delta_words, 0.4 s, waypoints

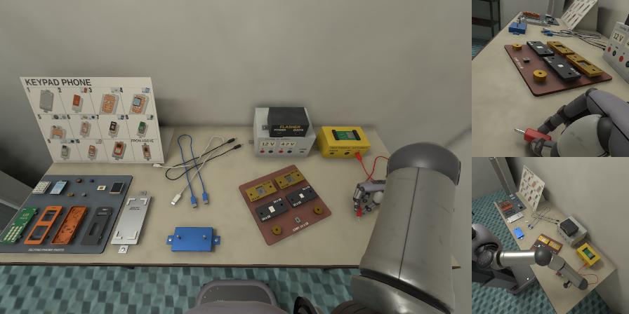R 385 568 230, -28 79 -55, -89 0 45, 0, tips 12 29 104, 14 46 105, 5 37 54, -8 34 49. Base. Camera 587, 0 79 61, 100 0 0

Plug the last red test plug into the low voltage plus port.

R left 14 up 48 away 10 ccw 13 open 1t503522491i504479489m500501499r500502499 B500500500
